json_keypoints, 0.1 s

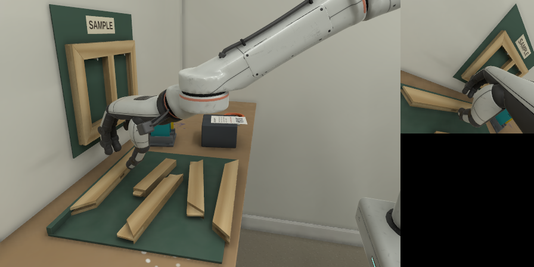R 759 130 868, 37 -17 -91, 88 -25 40, 42, tips 21 35 177, 34 98 178, 9 97 178, -14 57 94, -30 56 85. Base. Camera 399 649 1148, 29 -89 -35, -95 -31 2
{"arm": {"points": [715.2, 150.3, 978.1, 732.0, 137.8, 856.0, 786.3, 122.2, 880.6], "thumb": [20.7, 34.9, 176.7], "index": [33.8, 98.1, 178.4], "middle": [8.8, 97.4, 178.4], "ring": [-13.9, 57.2, 93.8], "little": [-30.3, 55.6, 84.5]}, "base": [0.0, 0.0, 0.000]}

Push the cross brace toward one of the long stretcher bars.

{"arm": {"points": [714.2, 138.1, 983.2, 719.3, 132.5, 859.7, 776.0, 119.4, 877.6], "thumb": [21.0, 35.1, 176.7], "index": [33.8, 97.1, 178.4], "middle": [8.8, 97.1, 178.3], "ring": [-13.9, 57.3, 93.2], "little": [-30.0, 55.8, 84.5]}}
